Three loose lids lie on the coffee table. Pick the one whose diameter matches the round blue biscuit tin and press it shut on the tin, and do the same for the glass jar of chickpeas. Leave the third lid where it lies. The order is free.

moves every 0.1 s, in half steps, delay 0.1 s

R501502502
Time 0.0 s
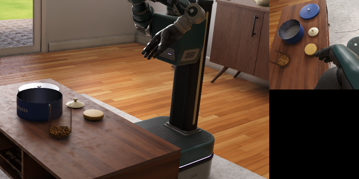C518 R526602682450565443455537581096t515488623i521606624m504606625r487607622l472604602e503545735

Rm500498500
Ri498500500m500481499r500489501l500498501
Ri496500500m500456485r500458494l502476507
Ri495500500m502446462r502437467l506446496
Rm502461457r503451448l507440468
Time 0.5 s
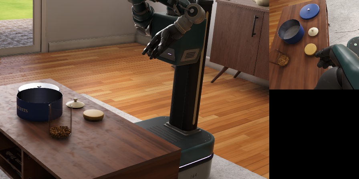C518 R527602682450565443455537581080t515488623i517606624m504559607r488560612l474574609e503545734

Ri498500500m502484471l505464455
Rl501491466
Rm500499494l500501485
Rm500500495r500501495
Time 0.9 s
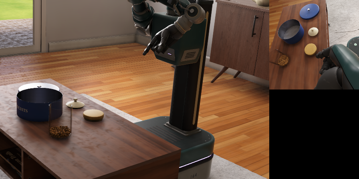C518 R527602682450565443455537581072t515488623i515605624m506543579r490539571l479538563e503545734

R500502500l500500497
R499502496496500499500
R496504491490500498500
R495508485484500496500
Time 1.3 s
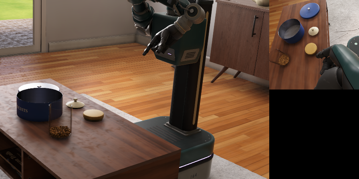C518 R526602681450564442456539581072t515488623i515606624m506544574r490540566l478539559e502545734

R493510476478500497500
R493510468471498493500
R490510463465498490500
R491510457461496489500
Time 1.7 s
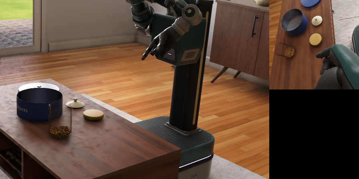C518 R525603674453553429458557571072t515488623i515606624m506544574r490540566l478539559e499546735

R493510451456494486500
R496510446453492483500
R498508444450490478500
R507504444449486474500e464506514
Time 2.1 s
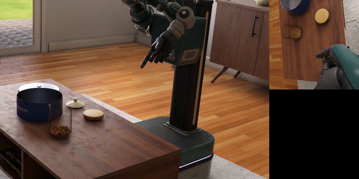C518 R524604663460536415462578550072t515488623i515606624m506544574r490540566l478539559e494547736

R513502445449482470500e461506518
R522498450450476466500e459510519
R533496454451470462500e454514520
R544486461453464463500e456512521
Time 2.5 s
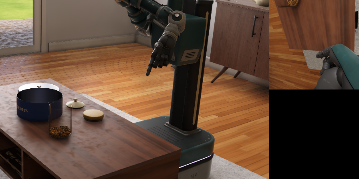C518 R529603650481506402481598510072t515488623i515606624m506544574r490540566l478539559e485551739

R555470467457458465500e460506524
R562452473459450472500e465500527
R570442483462442477500e469496530
R576444501467438484500e470492530
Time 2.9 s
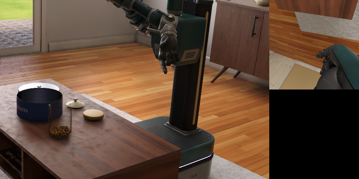C518 R540595645507482402501598482072t515488623i515606624m506544574r490540566l478539559e480552741

R577456522474434490500e472492531
R576470542480432497500e472492533
R570490559489430504500e476492533
R559510573495430513500e478490534
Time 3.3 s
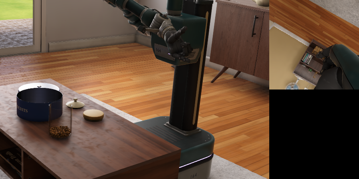C518 R557585651547465419519594471072t515488623i515606624m506544574r490540566l478539559e474553746

R544532584503432521500e478490534
R526554590509438531500e478492534
R506572592513444540500e478494532
R481586590518450547500e478494532
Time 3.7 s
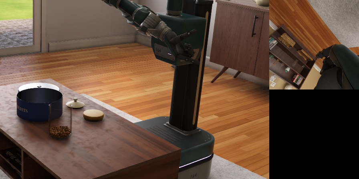C518 R566595671585482451512598484072t515488623i515606624m506544574r490540566l478539559e468552753

R458594585522458554500e480494532
R435600577523466561500e481496530
R413598566522476565500e483498531
R394590558520484566500e483498531
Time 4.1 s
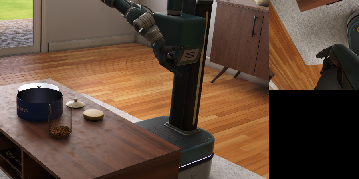C518 R556614687594519473480598497072t515488623i515606624m506544574r490540566l478539559e465552757

R380580548519492568500e485498529
R370568538515498569500e485498527
R364554528512504571500e488498526
R364536522509508568500e491498522
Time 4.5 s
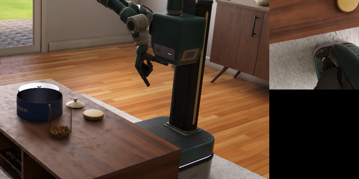C518 R526632697572567482433574507072t515488623i515606624m506544574r490540566l478539559e460553764

R366522518506512565500e491496522
R374508514503516560500e491496522
R380498511499518557500e493496521
R391488510496516552500e496496519
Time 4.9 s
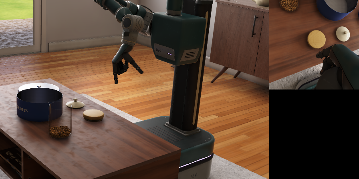C518 R501635700541589479412545515072t515488623i515606624m506544574r490540566l478539559e458554767

R404482509495516548500e496496518
R418478508494516542500e496496516
R431476507496514536500e497496514
R443478507495512532500e497496512
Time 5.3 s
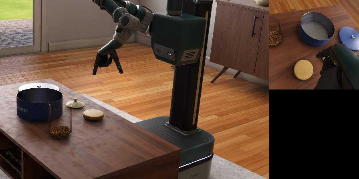C518 R481631702510596473404516524072t515488623i515606624m506544574r490540566l478539559e456554771

R455482506494510525500e498496510
R470486505496508518500e500496508
R481490502497506512500e501494506
R492494500e503494505
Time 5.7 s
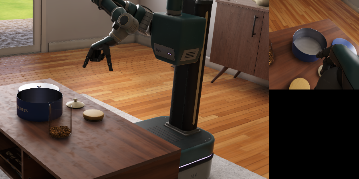C518 R471627703492595470405502530072t515488623i515606624m506544574r490540566l478539559e455555772

hold
R502502500500500502500
hold
hold
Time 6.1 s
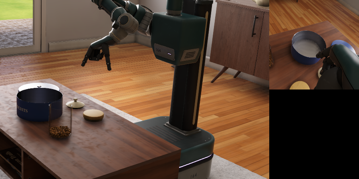C518 R471627703491595470405500530072t515488623i515606624m506544574r490540566l478539559e456554772

R502514499
R502530499
R502552500
R502568500
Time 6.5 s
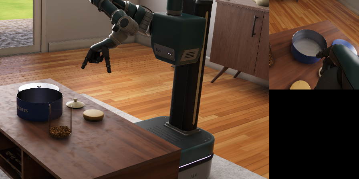C518 R471631703491595469405500530072t515488623i515606624m506544574r490540566l478539559e455556771

R500588500
R500598498
R502604500
R502600500
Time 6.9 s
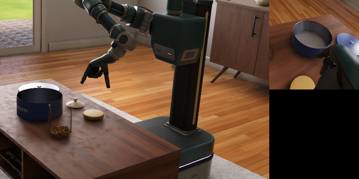C518 R470649703491595470405500530072t515488623i515606624m506544574r490540566l478539559e453565765

R502590500
R500576500
R502556500e501522486
R502538499
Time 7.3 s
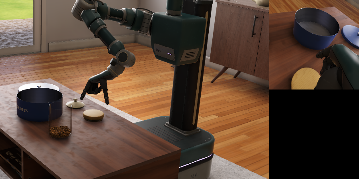C518 R471666703491595470405500530072t515488623i515606624m506544574r490540566l478539559e452577759

R502518499
hold
hold
R501514504
R501528506
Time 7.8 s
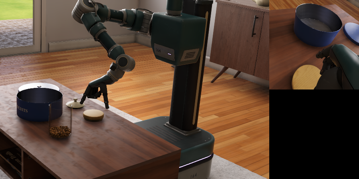C518 R471669703490595469405500530072t515488623i515606624m506544574r490540566l478539559e452580757

R501538506e493530503
R501538504t500503501i500498501e488542509
R501536502t500508502i500492502e490536508
R500530500t500511501i500488501
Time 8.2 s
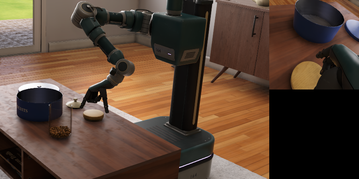C518 R471676704491595470405500530071t515488623i515605624m506544574r490540566l478539559e451586757

Rt500512500i500489500
R502508500t500504500i500503499
Rt500516503i500488503m500500499r500500499l501501499
Rt501533501i502466502m500500497r500500497l501501497
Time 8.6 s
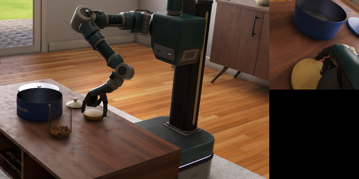C518 R471679704491595469405500530059t515497624i515598625m506544574r490540566l478539559e451590756

Rt502546497i503451497
Rm500500497r500500497l500500497
Rt502547494i503452495m500500497r500500497
Rm500500497r500500497l500501498
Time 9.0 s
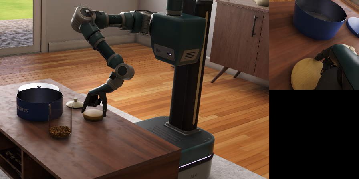C518 R471679704490595469405500530056t515499625i515596626m506544571r490540563l479540556e451590756

R500500500m500500497r500500497l501501498
R500488498
R500472498m500500497r500501497l500501498
R497450493
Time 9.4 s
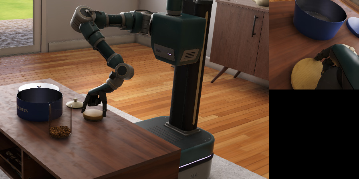C518 R471679704491595469405500530056t515499625i516595626m506544567r490540559l479540554e451589757

R493432486500502500500m500500497l500501498
R484418472m500501498r499501499
R476414460
R467418445
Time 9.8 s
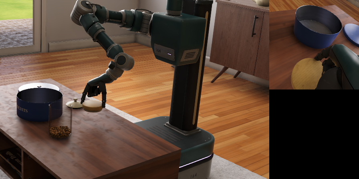C518 R468663700490595470405500531056t515499625i516595626m506544564r490541557l479542551e451578760

R463428436t503547495m500501499r500501499
R457440429
R452448423
R449458417
